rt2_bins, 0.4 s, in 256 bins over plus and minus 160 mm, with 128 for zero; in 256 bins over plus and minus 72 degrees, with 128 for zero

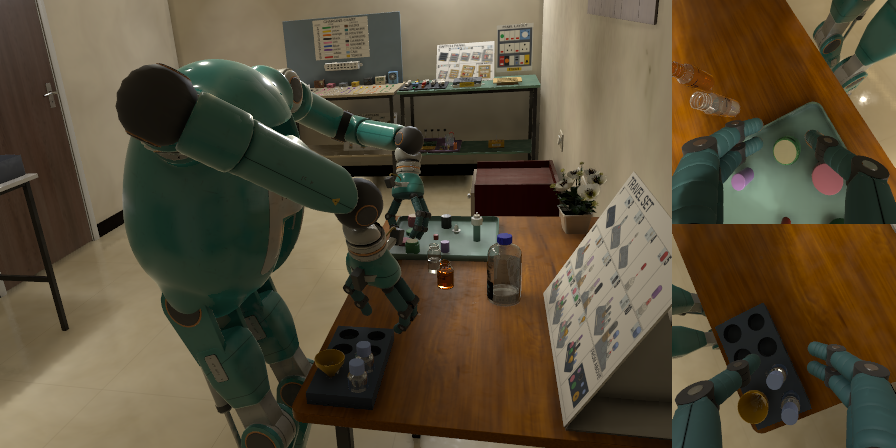R 395 -261 112, 2 34 -94, 95 -31 -9, 51, tips 0 -34 145, 12 34 147, -12 33 146. L 327 237 62, 2 -46 -89, -88 42 -24, 45, tips 0 32 145, 12 -31 147, -12 -31 146. Base. Camera 627 -1092 587, -32 88 -34, 95 31 -8

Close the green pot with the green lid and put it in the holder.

0 160 152 144 169 119 137 151 128 128 128 128 128 128 128 128 128 121 199 117 158 126 112 164 128 128 128 128 128 128 128 128 128 128 128 128
